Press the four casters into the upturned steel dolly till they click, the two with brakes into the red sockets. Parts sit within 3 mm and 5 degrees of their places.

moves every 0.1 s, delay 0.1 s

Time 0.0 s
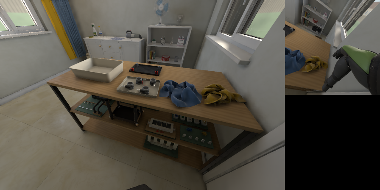C539 R611507333500600500552500586096t515488623i521606624m504606625r487607622e578517275 E531539

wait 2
Ri501500500r500489501
Ri502500500m501500500r500458494
Ri502500500m502500500r502437467
Rm502500500r503451448
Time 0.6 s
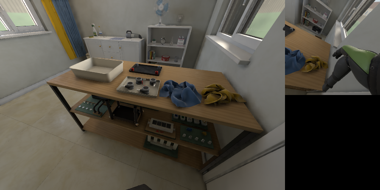C539 R611507333500600500552500586096t515488623i523605624m505606625r487575619e578517275 E531539

Rr502480459
Rr501497481
Rr500499493
Rt500501500i500498501m500499500r500500495
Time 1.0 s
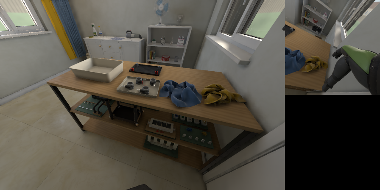C539 R611507333500600500552500586096t515488623i523606624m506606625r490540571e578517275 E531539

R501496498502501500500t500509501i500488501m500491500r500501496
R504490495505503499500t500511501i500486501m500488500
R507482491510506498500t500514501i501489500m500488500
R510476488514508498500t500512500i501490500m500488500
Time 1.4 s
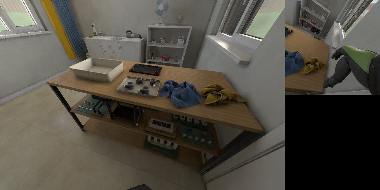C539 R612504332501600504554496584081t515498624i523592626m506596625r490540566e579517275 E531539

R509472485517510497500t500506500i500496500m500489500
R506470482520511497500t500506500i500496500m500495500
R501470482522511497500t500503500i500500499m501500500
R497472484523510498500t501514499i500494499m500496499r500500498
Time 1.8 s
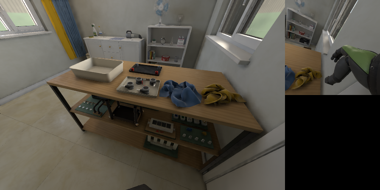C539 R615493326508595529565473571063t515508624i524586626m506585625r490540566e582521274 E531539

R494475485524509499500t500501500i500499500m500499500r500499500
R494477485524509499500t500513499i499492500m500492499r500500499
R497480486522507499500t499495500i500501500m500501500r500500501
R500482488519506499500t500495500i500502500
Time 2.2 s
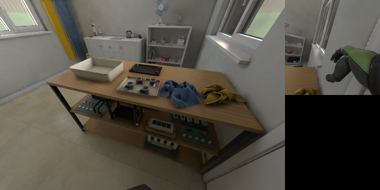C539 R613482321515580558572450549048t515518624i523580625m506581625r490540565e585528276 E531539

R501486490516504499500
R501490493512503499500
R500494496507502499500
R500497499
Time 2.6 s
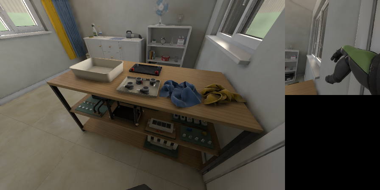C539 R614476318520566573573441533058t515510624i524584625m506584625r490540566e588532276 E531539

hold
R500500500500500500500
hold
R500500500
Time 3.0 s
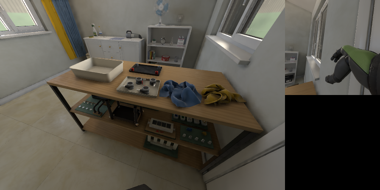C539 R614476318521565573573440533058t515510624i524584625m506584625r490540566e588532276 E531539

B500500503
B500500509
B500500519
B500500530
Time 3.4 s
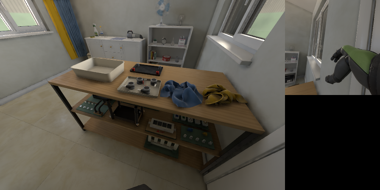C539 R614476318521565573573440533058t515510624i524584625m506584625r490540566e588532275 E531539

R498500502 B500500540
B500500548
B500500556
B500500564
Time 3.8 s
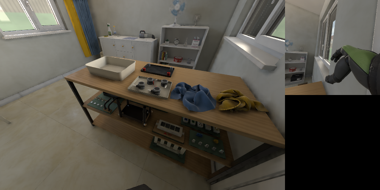C539 R613476318520565573573440533058t515510624i524584625m506584625r490540566e589532274 E531539

B500500570
R499500501500500500500 B500500576
B500500580
B500500584
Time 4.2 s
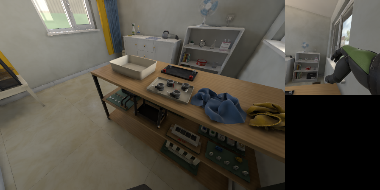C539 R613476318520565573573440533058t515510624i524584625m506584625r490540566e589532273 E531539

B500500585
B500500586
B500500586
B500500585
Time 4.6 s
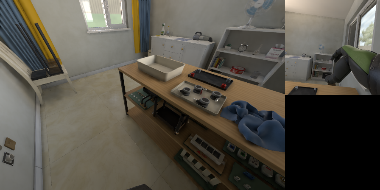C539 R613476318520565573573440533058t515510624i524584625m506584625r490540566e589532273 E531539

B500500582
B500500578
B500500573
B500500567
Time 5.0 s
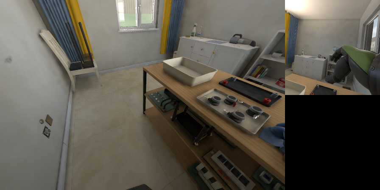C539 R613476318520565573573440533058t515510624i524584625m506584625r490540566e589532273 E531539

B500500560
B500500553
B500500544
R500500499 B500500535
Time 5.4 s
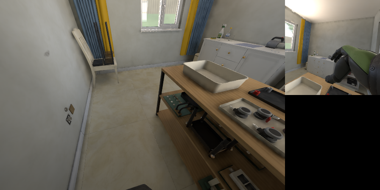C539 R613476318520565573573440533058t515510624i524584625m506584625r490540566e589532274 E531539

B500500525
R501500499 B500500515
R501499499
hold
